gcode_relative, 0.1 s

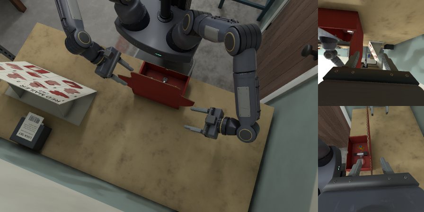R 435 46 226, -7 70 -71, 99 10 1, 56. L 467 350 178, 10 -88 -47, 99 10 1, 70. Base. Camera 689 309 1049, -23 -11 -97, -44 90 1

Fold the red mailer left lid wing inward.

T1 G91 G1 X-0.7 Y5.6 Z-5.7
